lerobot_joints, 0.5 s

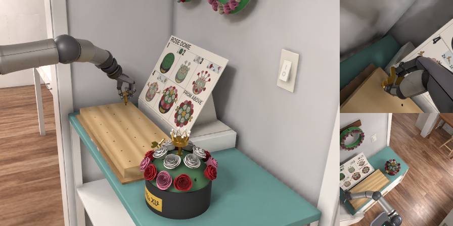R joints 99 6 60 65 -106 -48 74, 634 63 924, 0 5 -100, 100 1 0, 13, tips 13 24 105, 20 51 106, 5 49 105, -9 34 56. Torso joints 797. Base. Camera 90 -1396 1503, 42 82 -39, 89 -45 3
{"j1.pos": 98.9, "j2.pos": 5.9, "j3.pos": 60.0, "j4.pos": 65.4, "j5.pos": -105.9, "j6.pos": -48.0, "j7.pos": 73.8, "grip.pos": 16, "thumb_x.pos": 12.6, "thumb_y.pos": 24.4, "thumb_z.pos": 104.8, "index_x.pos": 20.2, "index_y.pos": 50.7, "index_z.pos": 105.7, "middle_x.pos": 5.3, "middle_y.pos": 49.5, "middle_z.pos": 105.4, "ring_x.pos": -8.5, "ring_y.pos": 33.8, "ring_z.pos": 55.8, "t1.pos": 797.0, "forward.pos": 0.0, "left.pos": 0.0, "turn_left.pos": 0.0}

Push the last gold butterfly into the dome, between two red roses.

{"j1.pos": 101.1, "j2.pos": 6.5, "j3.pos": 60.8, "j4.pos": 66.4, "j5.pos": -104.0, "j6.pos": -49.4, "j7.pos": 72.5, "grip.pos": 1, "thumb_x.pos": 13.0, "thumb_y.pos": 33.9, "thumb_z.pos": 102.4, "index_x.pos": 19.1, "index_y.pos": 45.8, "index_z.pos": 104.5, "middle_x.pos": 5.4, "middle_y.pos": 44.6, "middle_z.pos": 104.5, "ring_x.pos": -8.5, "ring_y.pos": 33.8, "ring_z.pos": 53.8, "t1.pos": 797.0, "forward.pos": 0.1, "left.pos": 0.1, "turn_left.pos": 0.0}
